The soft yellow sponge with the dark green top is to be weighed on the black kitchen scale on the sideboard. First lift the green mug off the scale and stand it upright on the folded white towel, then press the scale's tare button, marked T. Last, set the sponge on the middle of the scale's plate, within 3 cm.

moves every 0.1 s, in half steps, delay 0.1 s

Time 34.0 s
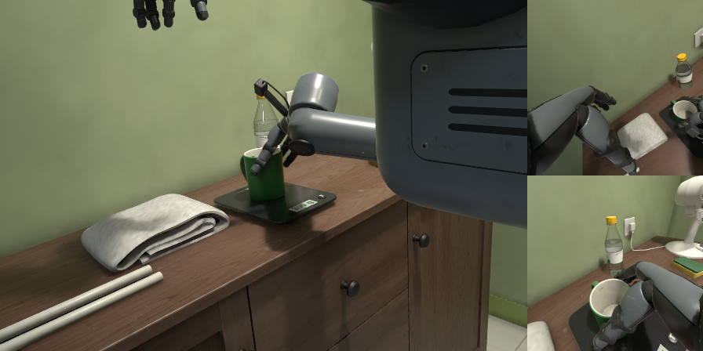C517 R493566473439576521533500594096t517487622i529606623m506607625r482607621e593551400 L468493434500600500567499426096t517513622i529394623m506393625r482393621e448462335

R500500500t500502501i500498501m500497500r500497500
Rt500508502i499492501m500492500r501492500
R498502501t500511501i499489501m500488500r501488500
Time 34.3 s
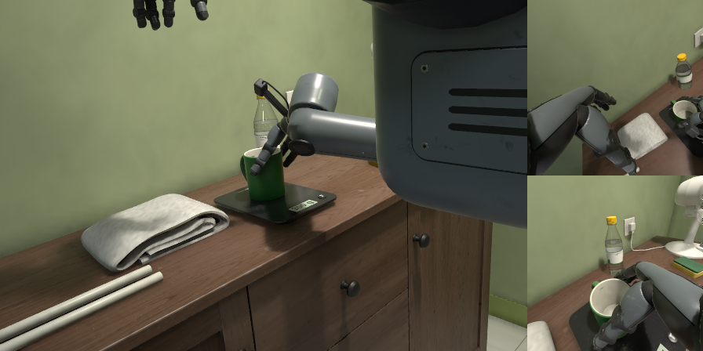C517 R493566473439576521533500595096t517488622i529605624m506606625r482605621e593551400 L468493434500600500567499426096t517513622i529394623m506393625r482393621e448462335

Rt500510501i499489500m500488500r501488500
R499502498t500512500i499489500m500488500r501488500
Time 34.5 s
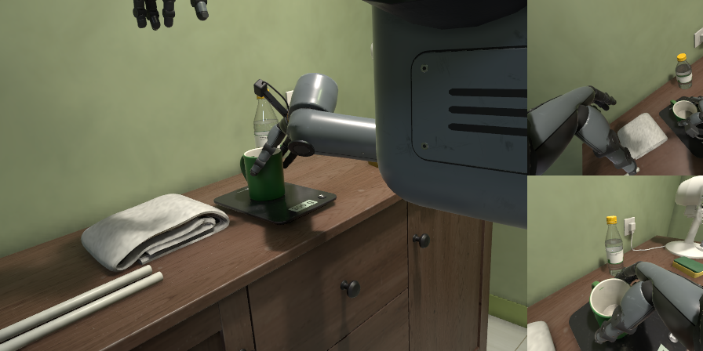C517 R493566473439576521533500595084t517496624i528596625m506598625r483597621e593551400 L468493434500600500567499426096t517513622i529394623m506393625r482393621e448462335

Rt500504500i500497500m500499500r501494500
Rt500512501i500494501m500499500
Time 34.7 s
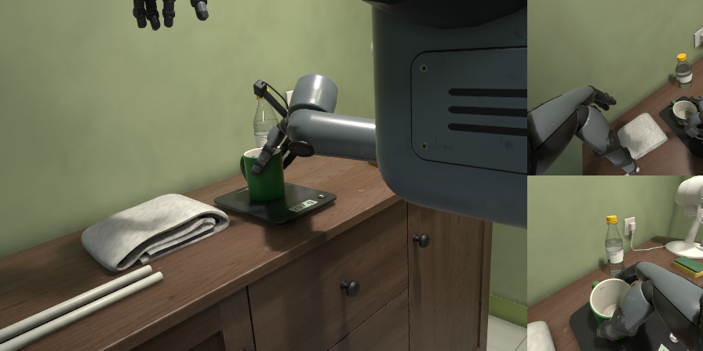C517 R493566473439576521533500595074t517501624i528592625m506592625r484590621e593551400 L468494434500600500567499426096t517513622i529394623m506393625r482393621e448462335

R500498500t501522500i499489501m500496500
Rt501527500i499485501m500493500
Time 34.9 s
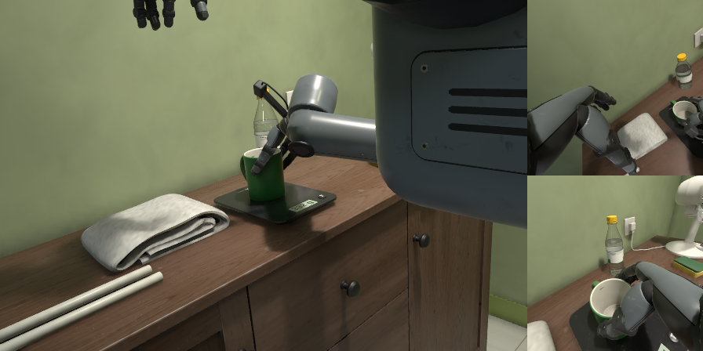C517 R493566473439576521533500595073t517503624i528592625m506593625r484589621e593551400 L468493434500600500567499426096t517513622i529394623m506393625r482393621e448462335

R500494500t501526499i499484501
R500476500t502528497i499481499m500490499r500497500
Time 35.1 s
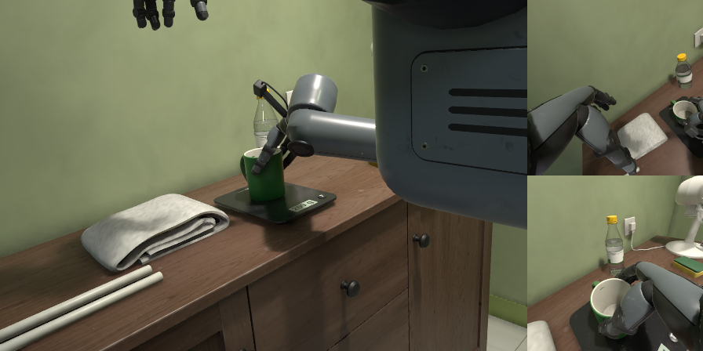C517 R492566473439576521533500595071t516504624i528592625m506592625r484589621e593551400 L468493434500600500567499426096t517513622i529394623m506393625r482393621e448462335

R499456498e494492515
R488432489e484488518
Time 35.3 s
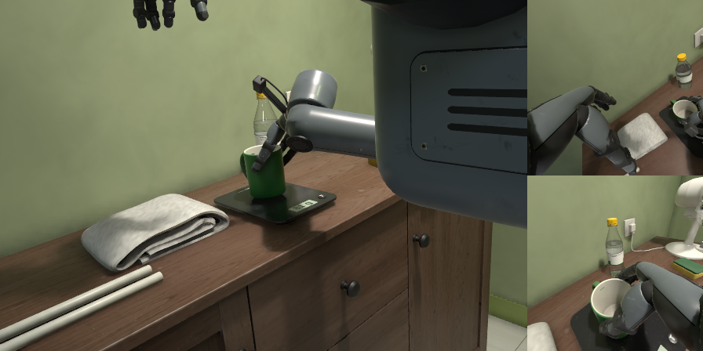C517 R492563473439576521533500594071t515504624i528591625m506592625r484588621e592551400 L468494434500600500567499426096t517513622i529394623m506393625r482393621e448462335

R477420475t505528498i499483500e468490518
R457434457t505525499i499485500m500492500e455494511
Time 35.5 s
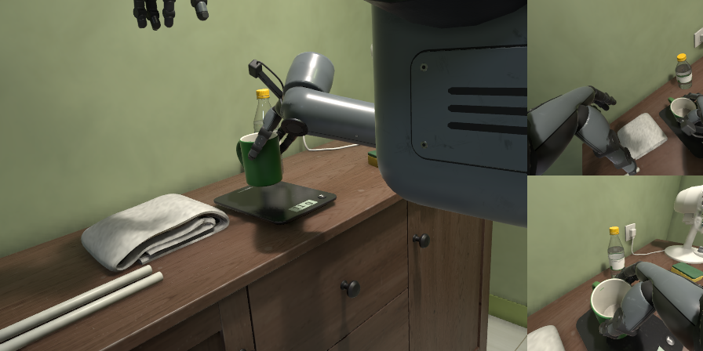C517 R491555471439576521533500594071t515504624i528591624m506592624r484587621e591550402 L468493434500600500567499426096t517513622i529394623m506393625r482393621e448462335

R439460441t505522499i499487500m500493500e444498501
R430480433t504521499m500494500e441498494
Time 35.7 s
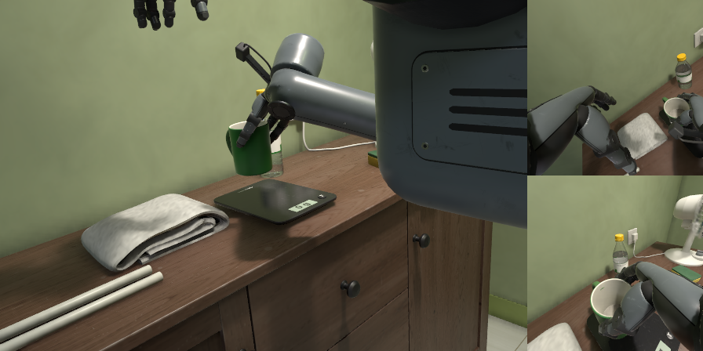C517 R485549466439576521533500594071t516504624i528591625m506592624r484586621e586549404 L468494434500600500567499426096t517513622i529394623m506393625r482393621e448462335

R429496432t503520500i499488501e441498488
R426502434t502519500e439496485
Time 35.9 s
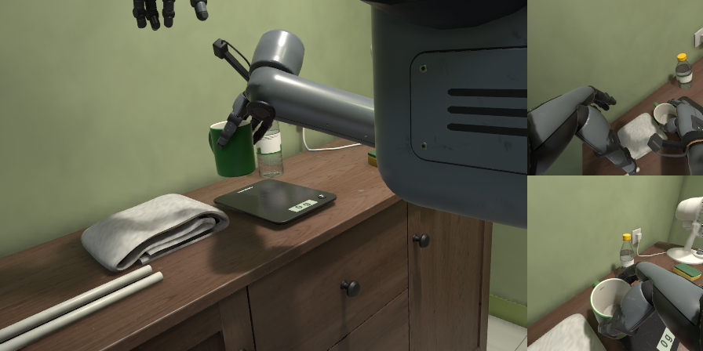C517 R477548458439576521533500594071t517504624i528591624m506592624r484586621e579549403 L468494434500600500567499426096t517513622i529394623m506393625r482393621e448462335

R423500437t502518500e435492486
R417498446t502519500i499487500e434478502
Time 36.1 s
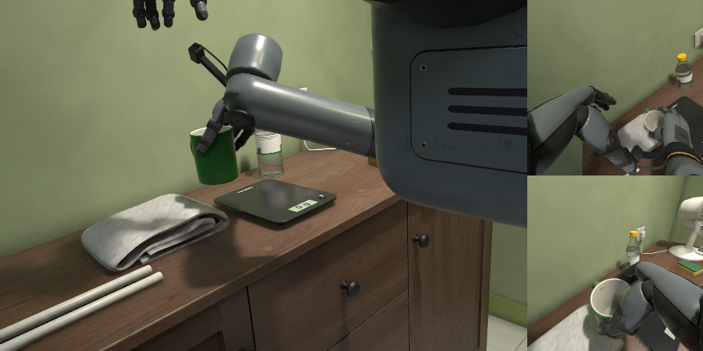C517 R469548451439576521533500594071t517504624i528591625m506592624r484586621e573548401 L468493434500600500567499426096t517513622i529394623m506393625r482393621e448462335

R411498457t502523499i499485500m500493500e436460526
R411500477t503524499e434448533
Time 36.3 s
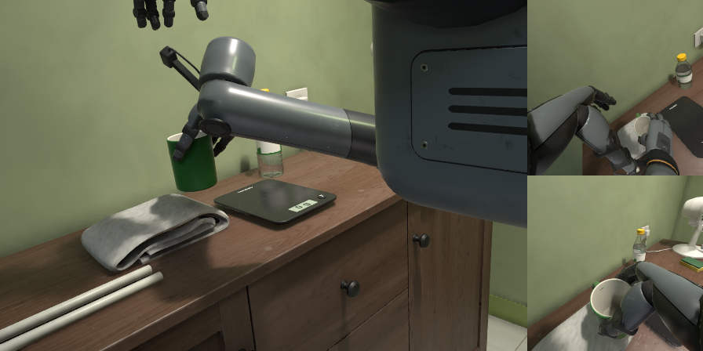C517 R459548445439576521533500594071t517503624i528591625m506592624r484586621e565546401 L468493434500600500567499426096t517513622i529394623m506393625r482393621e448462335

R415504494e437444531
R430514500e452446529
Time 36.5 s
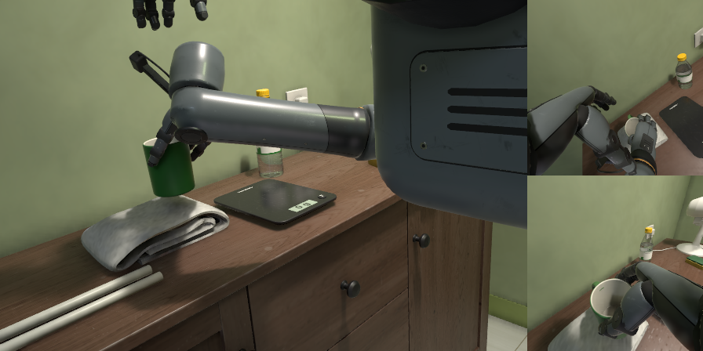C517 R449549444439576522533500594071t516503624i528591625m506591625r484586621e558541405 L468494434500600500567499426096t517513622i529394623m506393625r482393621e448462335

R453524502498500501500e467464517
R477526503e484486503
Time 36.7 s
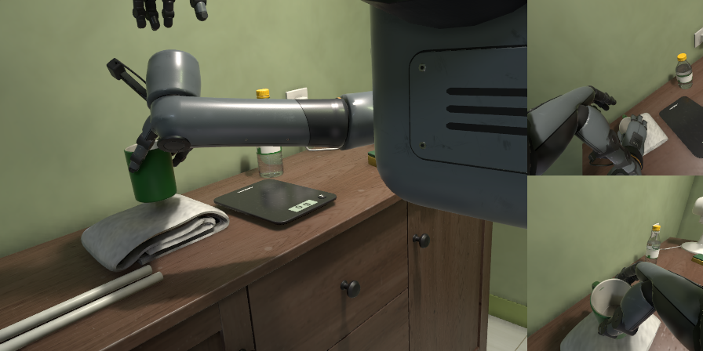C517 R442551444439576522533500594071t517503624i528591625m506591625r484586621e552534408 L468494434500600500567499426096t517513622i529394623m506393625r482393621e448462335

R493524501
R500512500
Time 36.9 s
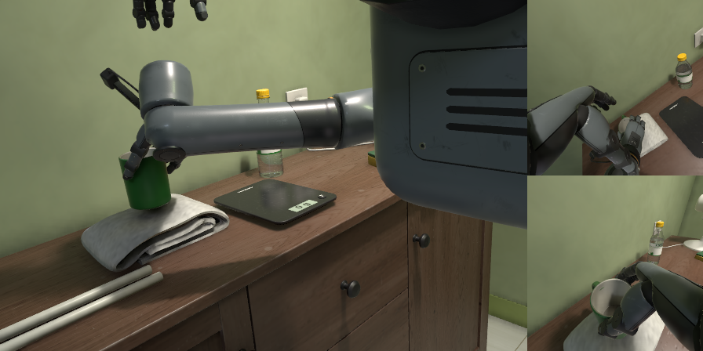C517 R440554444439576521533500594071t517503624i528591625m506591625r484586621e549533408 L468494434500600500567499426096t517513622i529394623m506393625r482393621e448462335

hold
R502498499
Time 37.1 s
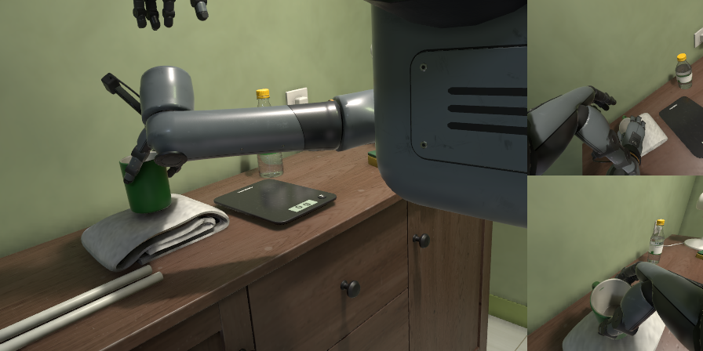C517 R440555444439576521533500594071t517503624i528591625m506591625r484586621e550533408 L468494434500600500567499426096t517513622i529394623m506393625r482393621e448462335

hold
hold
R500502500
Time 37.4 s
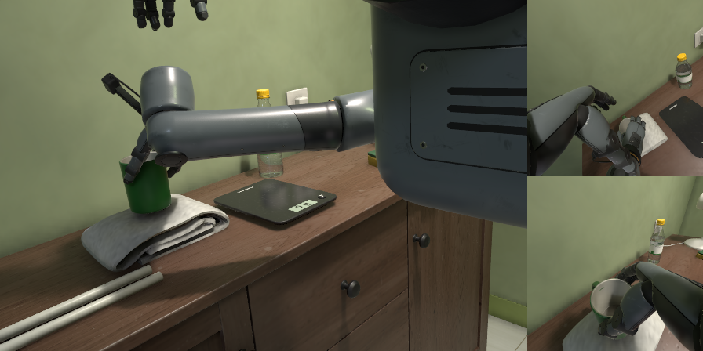C517 R440555444439576521533500594071t517503624i528591625m506591625r484586621e550533408 L468494434500600500567499426096t517513622i529394623m506393625r482393621e448462335

R500506500
R502506499
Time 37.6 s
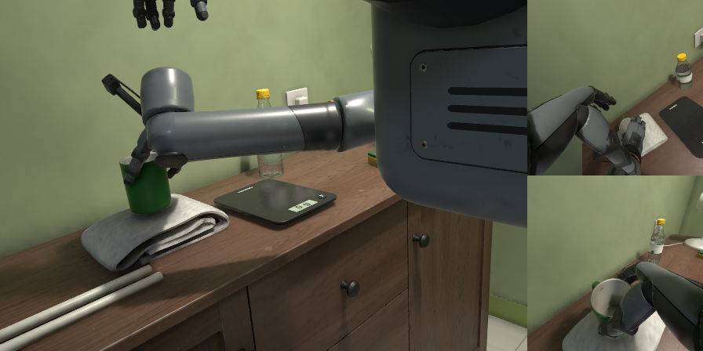C517 R439556444439576521533500594071t517503624i528591625m506591625r484586621e550533408 L468494434500600500567499426096t517513622i529394623m506393625r482393621e448462335

R502506499
R502506499
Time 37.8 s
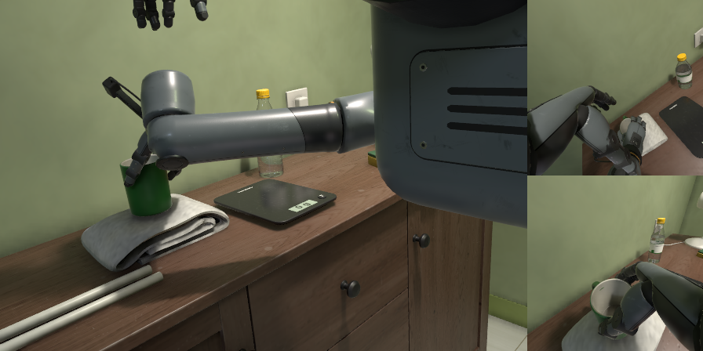C517 R440557444439576521533500594071t517503624i528591625m506591625r484586621e550533407 L468494434500600500567499426096t517513622i529394623m506393625r482393621e448462335

R502498499
hold
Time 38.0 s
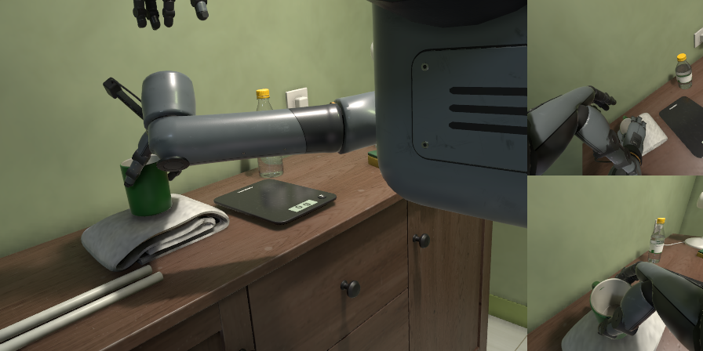C517 R440557444439576521533500594071t517503624i528591625m506591625r484586621e550533407 L468493434500600500567500426096t517513622i529394623m506393625r482393621e448462335

hold
R500498500
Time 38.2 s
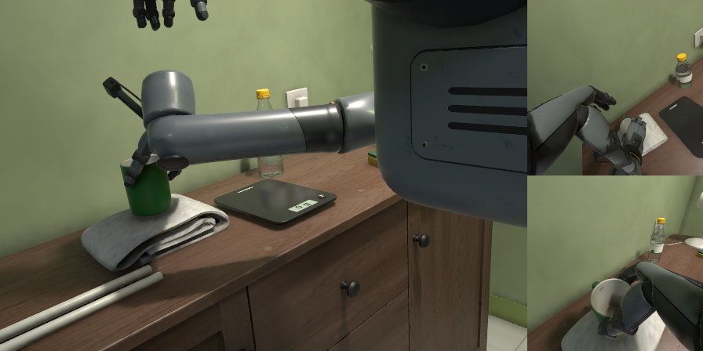C517 R440557444439576521533500594071t517503624i528591625m506591625r484586621e550533407 L468494434500600500567499426096t517513622i529394623m506393625r482393621e448462335

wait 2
Rt502522499i499487500m500494500
Rt501511500i499494500m500497500
R502498499t500499500i500500501m500501500
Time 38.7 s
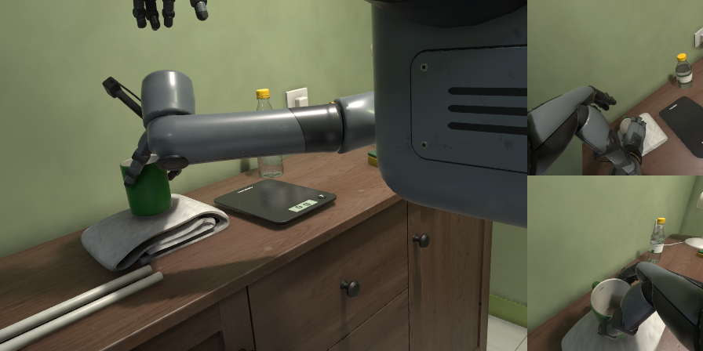C517 R440557444439576521533500594071t517503624i528591625m506591625r484586621e550533407 L468494434500600500567499426096t517513622i529394623m506393625r482393621e448462335

Ri500501500r500501500
R503496500t500498500i500501500m500502500r500502500
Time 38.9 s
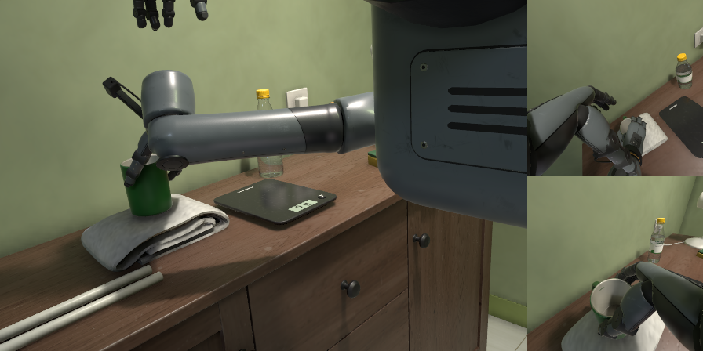C517 R440557444439576521533500594074t517502624i528592625m506592625r484586621e550533407 L468494434500600500567499426096t517513622i529394623m506393625r482393621e448462335

R504496499t501498500i500502500m500502500r500503500
R506494498t501497500i500503500m500503500r500504500
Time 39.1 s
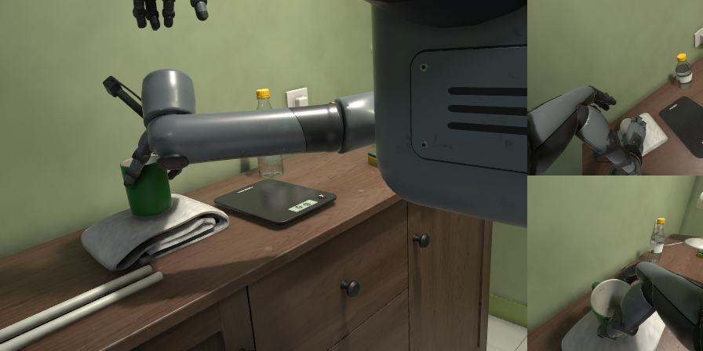C517 R440556444439576521533500594076t517501624i528593625m506593625r484587621e550533408 L468494434500600500567499426096t517513622i529394623m506393625r482393621e448462335

R512480496t500492500i501509500m500508500r499511500
R522460492t500488499i501511499m500513500r499514500
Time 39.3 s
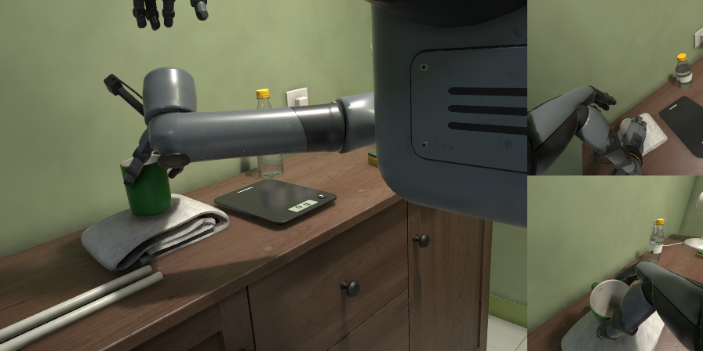C517 R441555444439576521533500594080t517499624i528595625m506595625r484590621e550534408 L468493434500600500567499426096t517513622i529394623m506393625r482393621e448462335

R537442485t500490498
R547436475500500497500i500504499r499507500
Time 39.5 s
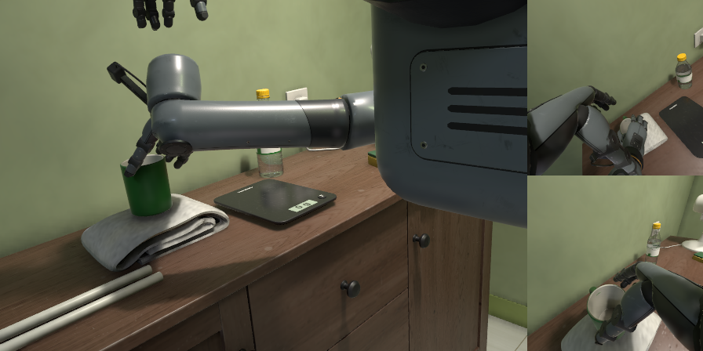C517 R444550443439576521533500594096t517491623i529604624m506604625r483600621e552534408 L468494434500600500567499426096t517513622i529394623m506393625r482393621e448462335

R545476461503498487500r499506500e519508505
R539524453505496478500e516510500
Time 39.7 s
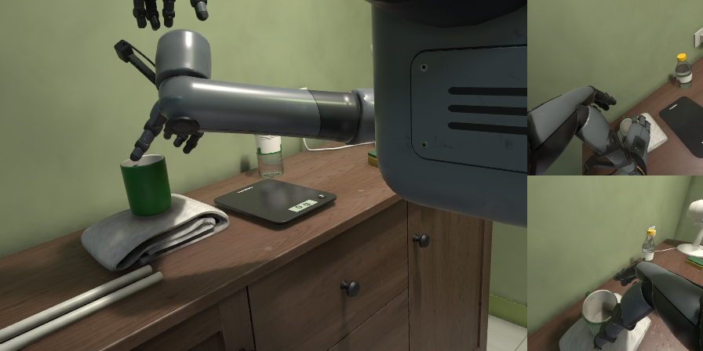C517 R449543439440577521533499594096t517488622i529605624m506607625r482604621e555535409 L468493434500600500567499426096t517513622i529394623m506393625r482393621e448462335

R548548476507494471500r500502500
R564550509508494468500
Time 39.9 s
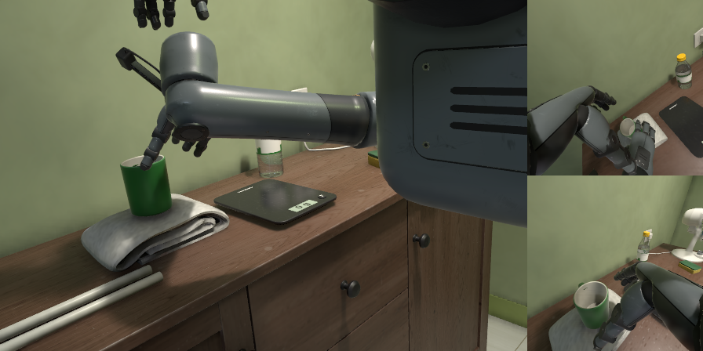C517 R454548434447582522530494595096t517487622i529606623m506607625r482607621e557536410 L468493434500600500567499426096t517513622i529394623m506393625r482393621e448462335

R576540533506494472500
R583530548505496478500e567502528
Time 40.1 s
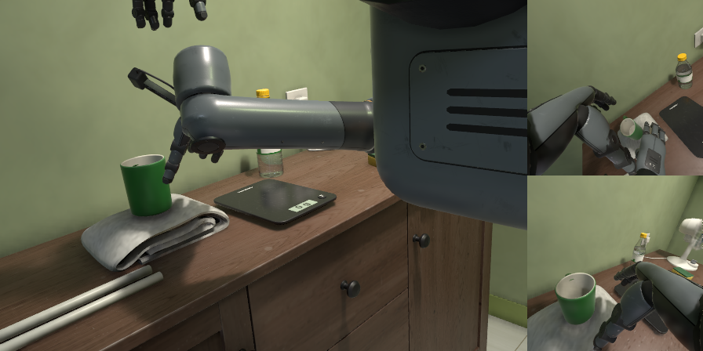C517 R462553437456587523527488595096t517487622i529606623m506607625r482607621e561538411 L468494434501600500567499426096t517513622i529394623m506393625r482393621e448462335

R585522554503496482500
R582518557503496482500
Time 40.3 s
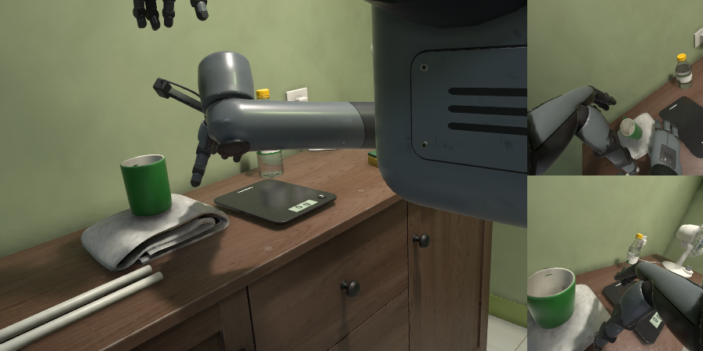C517 R472556443463590524525484596096t517487622i529606623m506607625r482607621e569538414 L468493434500600500567499426096t517513622i529394623m506393625r482393621e448462335

R581514558503498482500
R582512559505498483500e570484523
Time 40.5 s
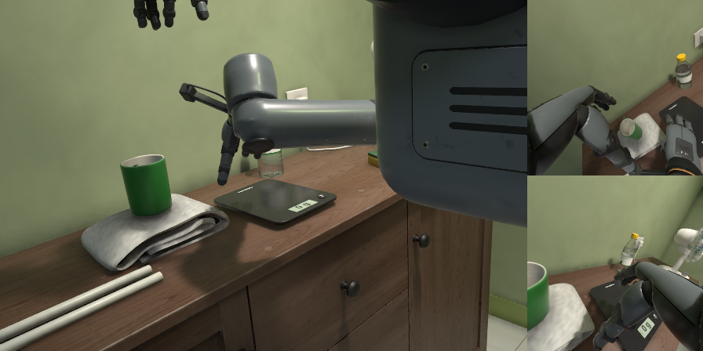C517 R481558449468592525522482596096t517487622i529606623m506607625r482607621e577538416 L468493434500600500567499426096t517513622i529394623m506393625r482393621e448462335

R581512561506496482500e570478523
R581512561505496481500e566476518
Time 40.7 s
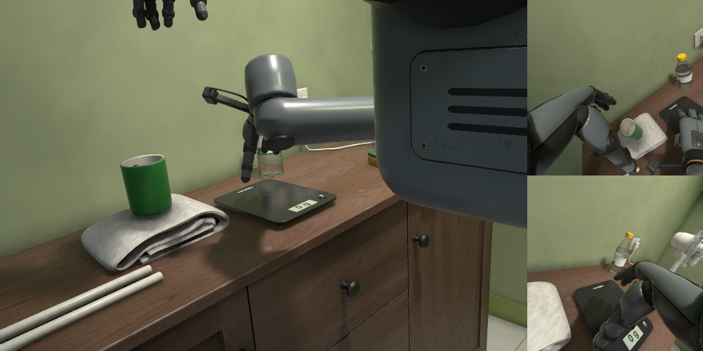C517 R490560456474593526520478596096t517487622i529606623m506607625r482607621e585537419 L468494434500600500567499426096t517513622i529394623m506393625r482393621e448462335

R582512559504498479500e563476513
R579512559504498479500e563474511
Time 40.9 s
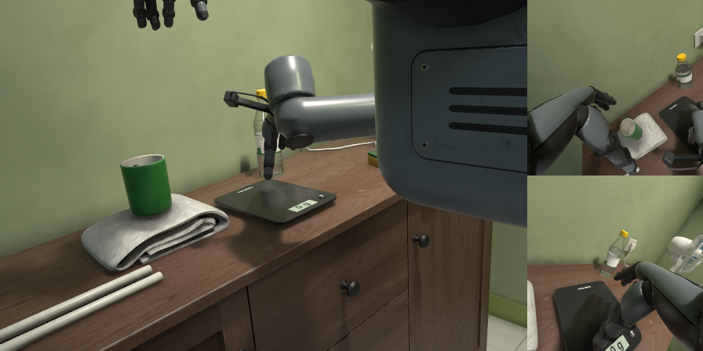C517 R500561463481594528516475596096t517487622i529606623m506607625r482607621e593534421 L468493434500600500567499426096t517513622i529394623m506393625r482393621e448462335

R576516559505496481500e558474507
R571524553505496481500e552476504
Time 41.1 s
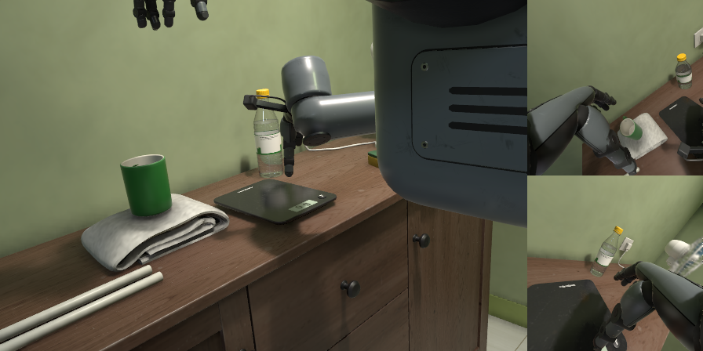C517 R509563469488595529513473595096t517487622i529606623m506607625r482607621e600531422 L468493434500600500567499426096t517513622i529394623m506393625r482393621e448462335

R556534540506498482500e534484501
R536542528505498483500
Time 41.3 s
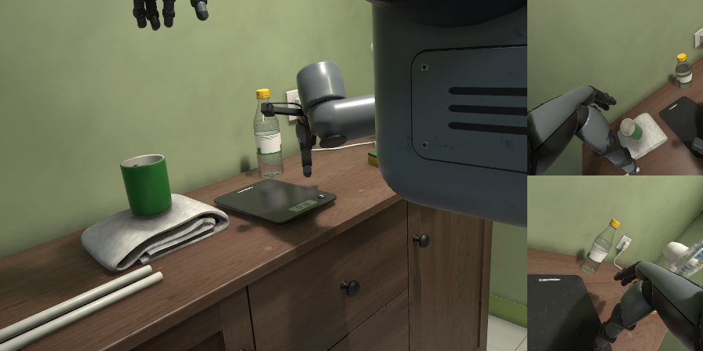C517 R516566475494595530510470595096t517487622i529606623m506607625r482607621e606528422 L468493434500600500567499426096t517513622i529394623m506393625r482393621e448462335

R517540515503498487500
R505530503502498493500
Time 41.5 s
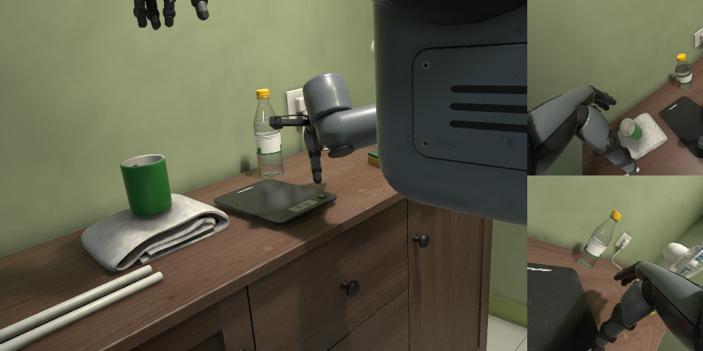C517 R520571478500595532507468595096t517487622i529606623m506607625r482607621e608527422 L468493434500600500567500426096t517513622i529394623m506393625r482393621e448462335

R502516499502498496500
hold
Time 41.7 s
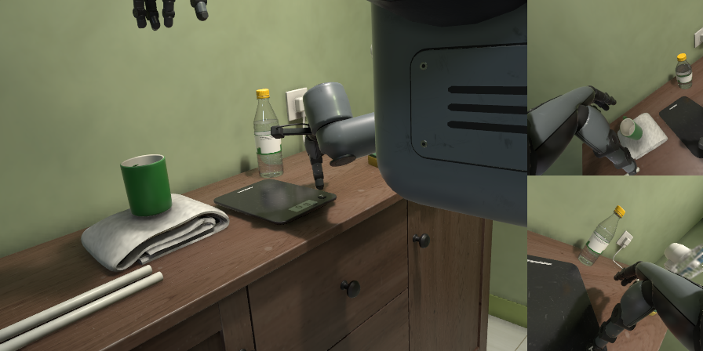C517 R520574478501595532505468594096t517487622i529606623m506607625r482607621e607528422 L468494434500600500567499426096t517513622i529394623m506393625r482393621e448462335

hold
hold
hold
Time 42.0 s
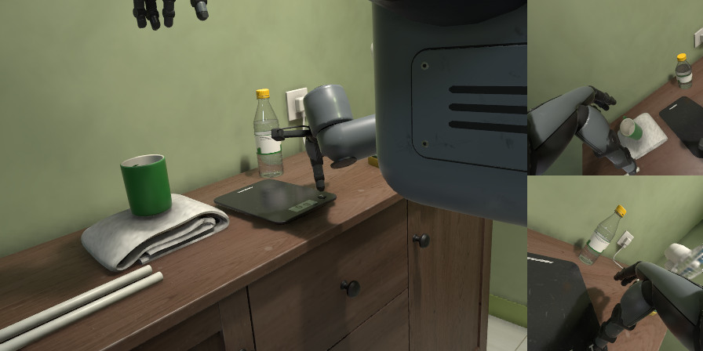C517 R520574478502595533505467594096t517487622i529606623m506607625r482607621e607528422 L468494434500600500567499426096t517513622i529394623m506393625r482393621e448462335

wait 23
R500502500
R500506500
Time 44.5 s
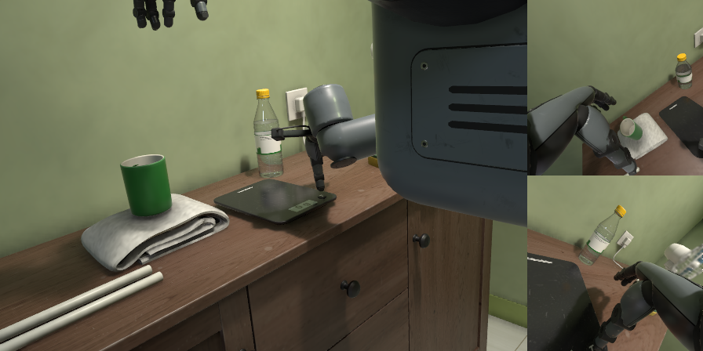C517 R520574478502595533505467594096t517487622i529606623m506607625r482607621e607528422 L468493434500600500567499426096t517513622i529394623m506393625r482393621e448462335

R499508498
R500508500
